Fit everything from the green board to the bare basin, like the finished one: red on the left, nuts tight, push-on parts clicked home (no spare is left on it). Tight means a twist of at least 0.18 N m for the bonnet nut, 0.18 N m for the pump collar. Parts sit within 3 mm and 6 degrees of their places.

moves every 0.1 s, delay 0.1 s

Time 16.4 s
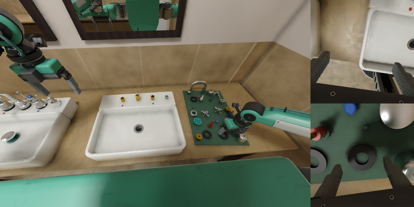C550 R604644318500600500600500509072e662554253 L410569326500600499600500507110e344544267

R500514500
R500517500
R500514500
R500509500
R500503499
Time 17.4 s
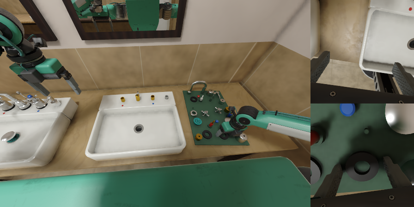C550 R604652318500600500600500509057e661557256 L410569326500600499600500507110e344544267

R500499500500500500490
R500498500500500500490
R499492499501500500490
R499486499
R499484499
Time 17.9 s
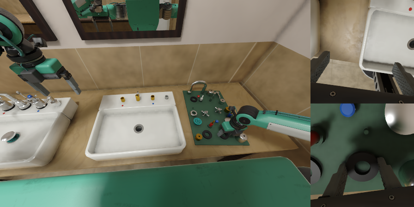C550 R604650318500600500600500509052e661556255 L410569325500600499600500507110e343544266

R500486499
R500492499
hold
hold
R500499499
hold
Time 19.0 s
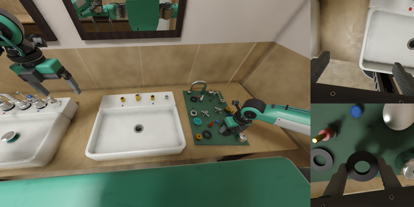C550 R599636320500600501600500509052e661555255 L410569326500600499600500507110e343544267

R454472518e492512547
R449480520
R447486521
R445490521
R445492521
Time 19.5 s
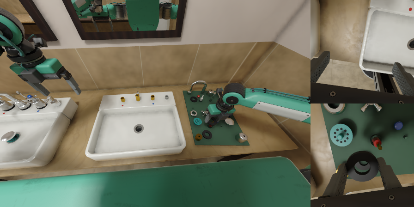C550 R573626330501600500600499509052e653562283 L410569325500600499600500507110e344544266

R445492521e466511560
R444492521e462508558
R446492520e458505554
R446492520
R446492521500500501500
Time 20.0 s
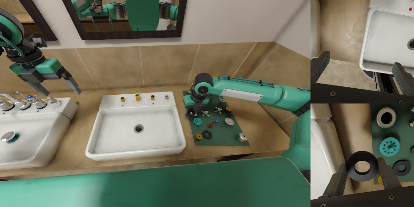C550 R544622341501600500600499509052e633566312 L410569325500600499600500507110e344544266

R446492521
R446492521
R446493521e447499535
R447493520e449497530
R446492520e446497527
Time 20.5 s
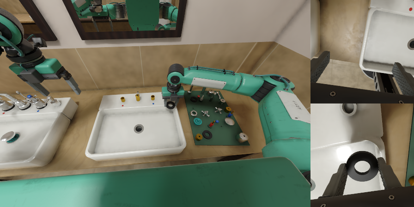C550 R516619352501600500600500509052e607567331 L410569325500600499600500507110e344544266

R447492521e445498523
R447492521e446498519
R447492521e444497516
R447493520e443495513
R449495520
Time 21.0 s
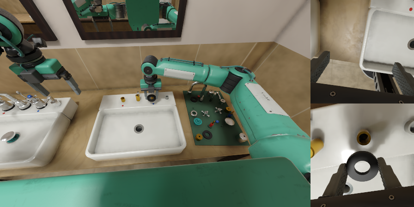C550 R487615363501600499600499509052e578565341 L410569325500600499600500507110e344544266

R453498519
R463501516
R477505510
R490506505
hold
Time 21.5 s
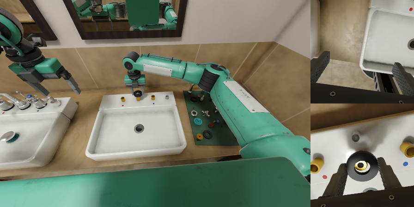C550 R470616370500600500600500509052e560565342 L411569325500600499600500507110e345543266

hold
hold
hold
hold
hold
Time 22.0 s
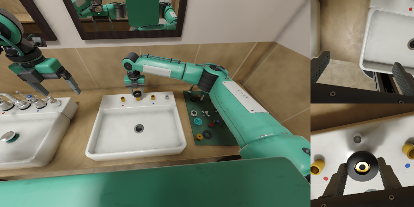C550 R470616370500600500600500509052e560565342 L411569325500600499600500507110e344544266

hold
R502499500
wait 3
R500497496
R500495493
R500495494
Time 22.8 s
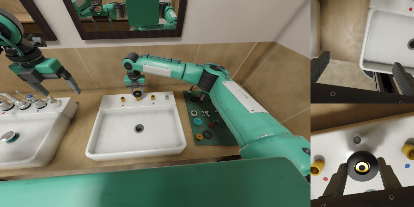C550 R470616369500600500600500509052e560565342 L411569325500600499600500507110e344544266

hold
hold
hold
hold
R501501499
R501503500
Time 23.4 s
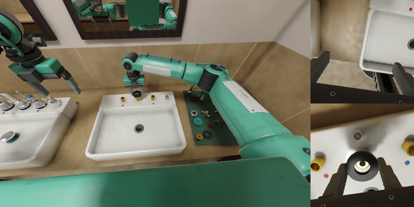C550 R470615369500600500600500509052e560565342 L411569325500600499600500507110e344544266

R501504500
R501505499
R501505498
R501505499
R501505499
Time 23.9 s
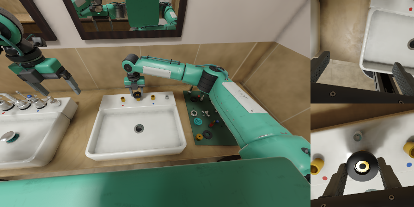C550 R470618369500600500600500509052e560566342 L411569325500600499600500507110e344544266

R501505499
R501505499
R501505499
R501505499
R501504499
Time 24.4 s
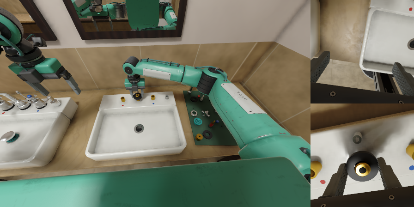C550 R470622369500600500600500509052e560568342 L411569325500600499600500507110e344544266

R501505499
R501505499
R501505499e497500500
R501505499
R501505499
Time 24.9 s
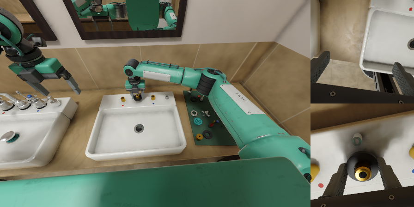C550 R470625369500600500600500509052e560569341 L411569325500600499600500507110e344544266

R502505499
R502505499
R501505499
R501505499
R501504499
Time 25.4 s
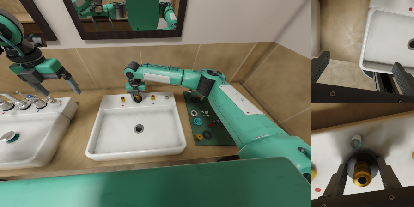C550 R470628369500600500600500509052e560571341 L411569325500600499600500507110e344544266

hold
hold
R501501499500500500517
hold
hold
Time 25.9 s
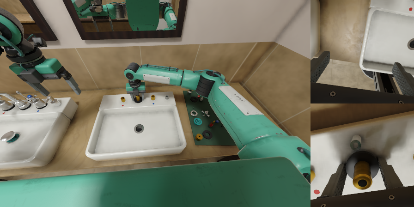C550 R470629369500600500600500509069e560571341 L411569325500600499600500507110e344544266

hold
R500498499
R500490499
R502478499
R508463498
R518457496500500500496
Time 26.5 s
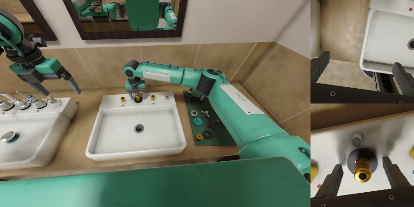C550 R471621368500600500600500509069e561567342 L411569325500600499600500507110e344544266

R536470494e533484501
R551490492
R559502491
R560505491
R558506491
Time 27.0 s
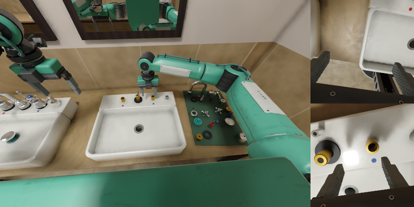C550 R495615365500600500600500509065e585565339 L411569325500600499600500507110e344544266

R558506490e553502483
R559506490e552501480
R558506491e551500477
R559507491
R559506491
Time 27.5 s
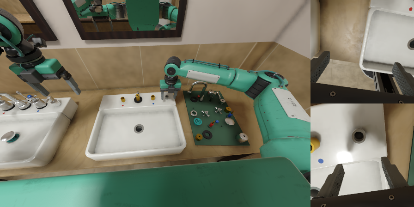C550 R525618361500600500600500509065e613565328 L410569325500600499600500507110e344544266

R559506490
R558506490
R558507491
R556510491e538495463
R550520492
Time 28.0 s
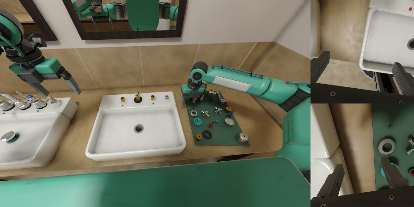C550 R555622357500600500600500509065e636565309 L410569325500600499600500507110e344544266

R541531494
R525541496
R510543498
R501533499
R499520499
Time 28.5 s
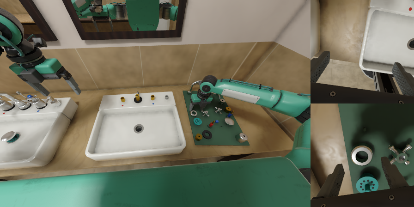C550 R566641356500600499600500509065e641570301 L410569325500600499600500507110e344544266

R499508499
R500502499
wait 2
L500499499
hold
R499499499
hold
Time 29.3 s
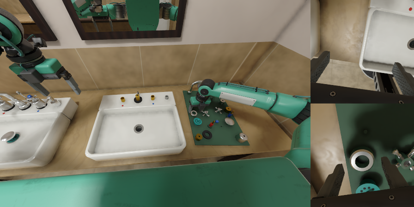C550 R566644356500600500600500509065e641572302 L410569325500600499600500507110e344544266

hold
hold
R500503499
R501508499
R501514499
R501517499
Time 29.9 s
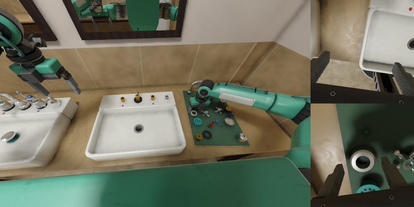C550 R566646356500600500600500509065e641573302 L410569325500600499600500507110e344544266

R501514499
R501509499
R501504499
R500501499
hold
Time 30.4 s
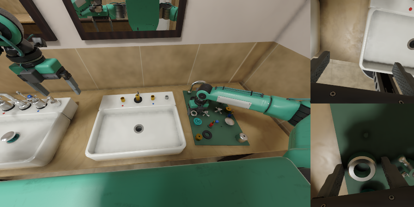C550 R567652356500600500600500509065e640575302 L410569325500600499600500507110e344544266

R500499500500499500460
R500499500500499500460
R500499499501500500460
R500499499501500500490
R500498499500500500490
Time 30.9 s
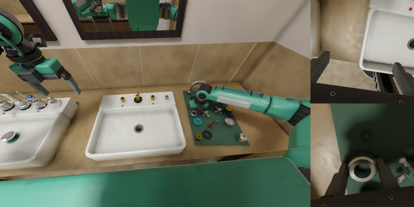C550 R566652356500600500600500509048e640575302 L410569325500600499600500507110e344544266

R500492499500500500490
R500486499e500493502
R500484499e501490502
R500485499e500494502
R500490499
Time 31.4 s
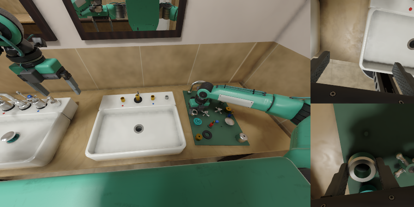C550 R566647356500600500600500509048e641572302 L410569325500600499600500507110e344544266

hold
hold
hold
R499491499
R495480500
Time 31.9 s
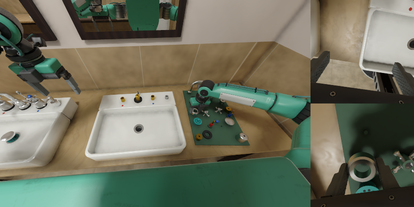C550 R566644356500600500600500509048e641571302 L410569325500600499600500507110e344544266

R485468502
R473462503
R461465505
R453471506e470494534
R449477507
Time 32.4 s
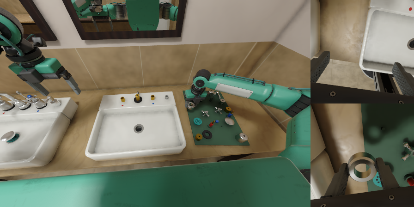C550 R551628358500600500600500509048e633568312 L410569325500600499600500507110e344544266

R447482507
R447486507
R446486507
R445487507e453496530
R446487506
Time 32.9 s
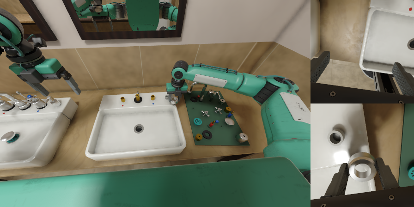C550 R523620362501600500600499509048e610567329 L410569325500600499600500507110e344544266

R447487507
R447487507500500501500
R446488507
R447488506e449494515
R446489507e445492513
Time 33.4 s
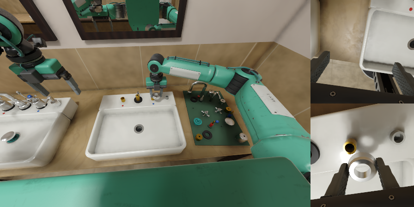C550 R495615365500600499600500509048e584565339 L410569325500600499600500507110e344544266

R447491507e444493510
R452496506e448497506
R457501505e456500502
R473506503
R487509501
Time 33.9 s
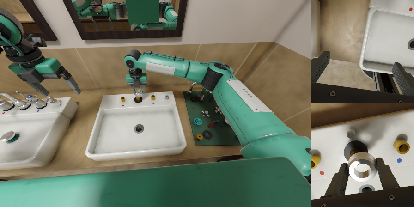C550 R471614368500600500600500509048e561563342 L411569325500600499600500507110e345544266

R497507500
hold
hold
hold
hold
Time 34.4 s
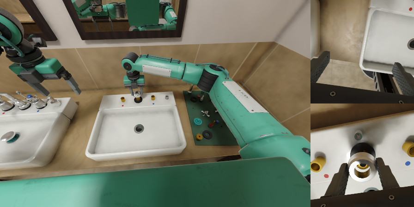C550 R470616369500600500600500509048e560565342 L411569325500600499600500507110e344544266

hold
R502499499
R503499499
hold
hold
hold
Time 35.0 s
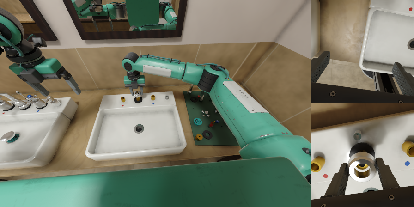C550 R470616369500600500600500509048e560565342 L411569325500600499600500507110e344544266

hold
R501500500
R501502500
R501503499
R501504499
R501505499
R501505499
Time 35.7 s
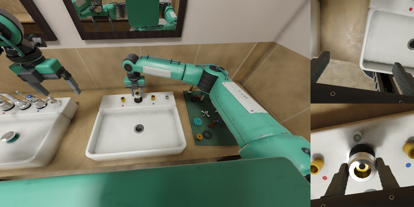C550 R470618369500600500600500509048e560566342 L411569325500600499600500507110e344544266

R501504499
R501504499
R501504499
R501505499
R501505499
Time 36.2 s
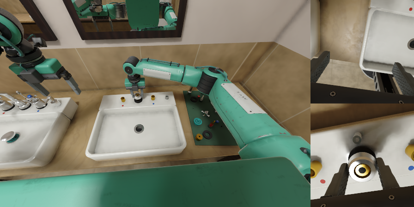C550 R470621369500600500600500509048e560568342 L411569325500600499600500507110e344544266

R501505499
R501504499
R501504499
R501505499
R501505499
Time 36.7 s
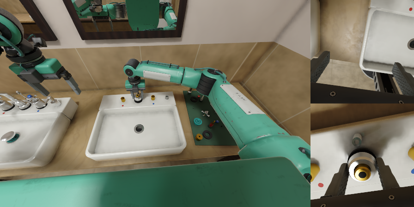C550 R470625369500600500600500509048e560570341 L411569325500600499600500507110e344544266

R501504499
R501504499
R501504499
R501503499
hold
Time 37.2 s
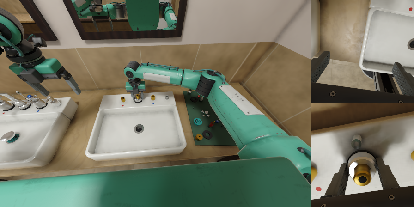C550 R470627369500600500600500509048e560571341 L411569325500600499600500507110e344544266

hold
R501499499
hold
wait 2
R501499499500500500515
hold
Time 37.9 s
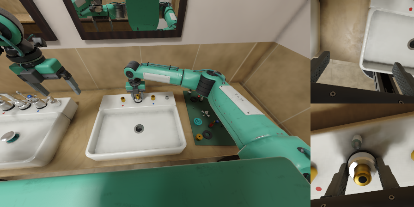C550 R470627369500600500600500509048e560571341 L411569325500600499600500507110e344544266

hold
hold
hold
R502492499
R503484498
R514474494
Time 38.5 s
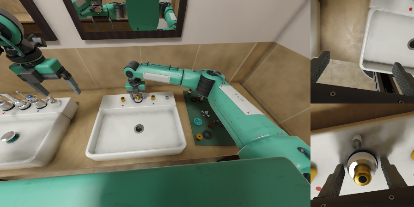C550 R470625369500600500600500509063e560569341 L411569325500600499600500507110e344544266

R529467490500500500465
R544474486
R557484482e554495495
R504496496500500500507e494500500 B500500499
hold
